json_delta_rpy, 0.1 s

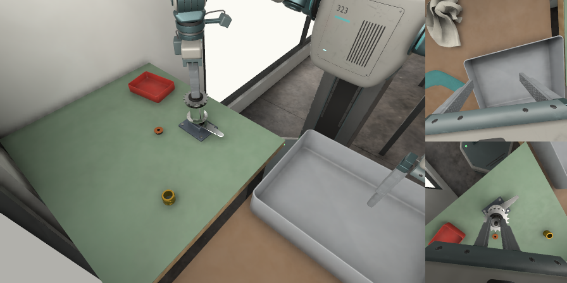R 566 -221 1009, -1 0 -100, 64 77 0, 25. L 542 365 1022, 0 0 -100, 0 -100 0, 128. Base. Camera 927 256 1459, -44 -49 -75, -74 67 -1

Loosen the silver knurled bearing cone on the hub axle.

{"right": {"position": {"x": 0.2, "y": 0.4, "z": 0.1}, "rotation": {"roll": 0.0, "pitch": 0.0, "yaw": 12.7}, "grip": 0.00}}
